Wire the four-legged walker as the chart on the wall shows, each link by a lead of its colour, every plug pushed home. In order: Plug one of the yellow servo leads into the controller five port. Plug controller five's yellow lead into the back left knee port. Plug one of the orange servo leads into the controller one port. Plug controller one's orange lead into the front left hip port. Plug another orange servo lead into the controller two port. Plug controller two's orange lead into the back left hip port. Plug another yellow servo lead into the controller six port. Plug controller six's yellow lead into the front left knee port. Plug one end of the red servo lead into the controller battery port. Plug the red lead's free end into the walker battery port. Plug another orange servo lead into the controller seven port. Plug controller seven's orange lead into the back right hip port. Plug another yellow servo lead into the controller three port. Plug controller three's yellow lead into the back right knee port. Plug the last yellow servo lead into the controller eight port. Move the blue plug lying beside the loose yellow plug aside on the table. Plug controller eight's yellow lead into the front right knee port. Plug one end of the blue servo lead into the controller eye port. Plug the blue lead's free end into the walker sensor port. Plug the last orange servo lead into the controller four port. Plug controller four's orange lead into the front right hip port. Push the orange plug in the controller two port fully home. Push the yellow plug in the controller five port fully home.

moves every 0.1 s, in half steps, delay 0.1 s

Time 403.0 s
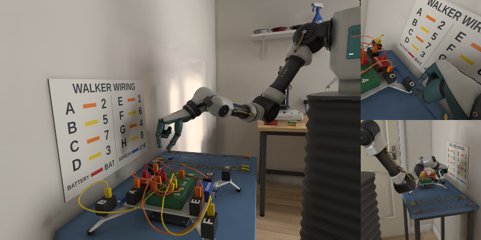C510 R484553425471594480407468484005t516532625i516562625m506543572r490541564l478540558e589532476

R509500541529476512500
R509502539527476510500
R507502539529476510500r500499501
R507502539529476512500l501499500
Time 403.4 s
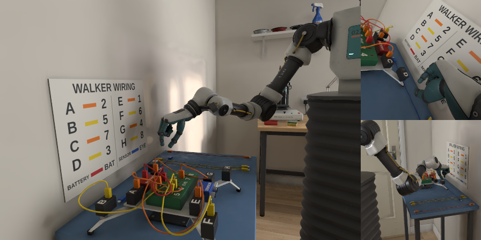C510 R485554435465594495415467459005t516532625i516562625m506543574r490541565l478540559e590532488

R509504539529476512500
R507506539529476512500
R505504540529476512500
R505506540527478512500
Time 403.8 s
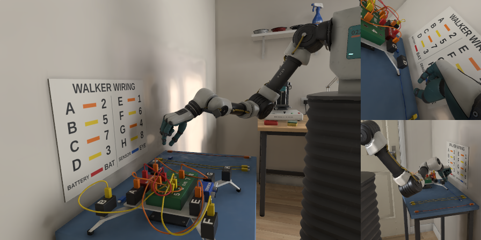C510 R485555443458591507425470441005t516532625i516562625m506543574r490540566l479539559e591531494

R503508540527478512500
R501510543530476514500
R497508542530476514500
R495512544530478514500
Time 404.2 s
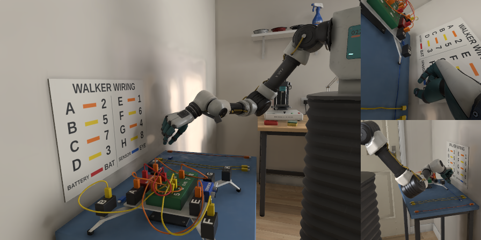C510 R485557452448584517439477424005t516532625i516562625m506543574r490540566l479539559e591528503

R492514545529478512500
R487518544529478512500
R481524543527476512500
R478532538525478513500
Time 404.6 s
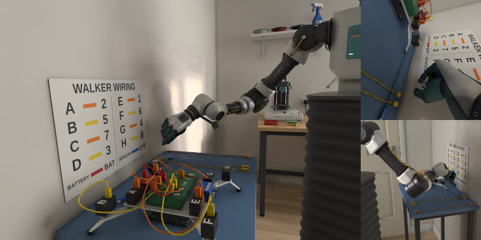C510 R481561462436573524455491411005t516532625i516562625m506543574r490540566l479539559e591525511

R476536532525480511500
R484534518516488507500
R491528506509494504500
R498518500
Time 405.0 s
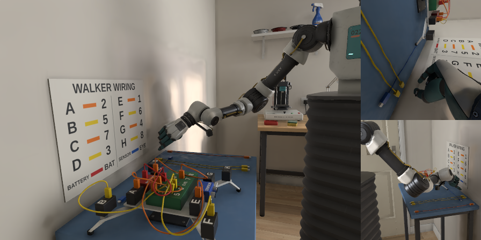C510 R477569467430567526464500407005t516532625i516562625m506543574r490540566l479539559e591525508

hold
hold
hold
R502524498497500497500
